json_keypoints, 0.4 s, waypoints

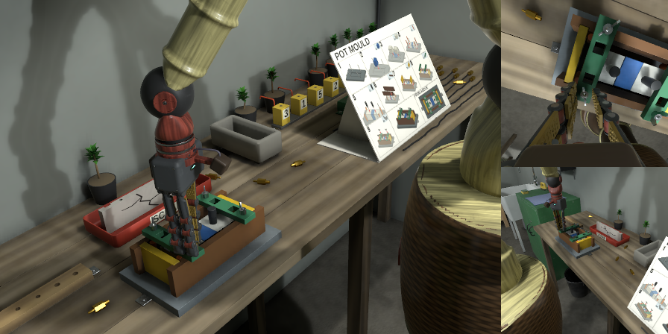R 551 200 113, 0 0 -100, -2 -100 0, 26. Camera 144 901 693, 32 -81 -49, -94 -33 -7
{"arm": {"points": [551.1, 200.2, 233.2, 551.7, 223.0, 113.2, 550.9, 177.0, 113.3]}}

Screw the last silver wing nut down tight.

{"arm": {"points": [551.2, 200.1, 233.1, 551.5, 210.2, 113.1, 551.2, 190.2, 113.1]}}
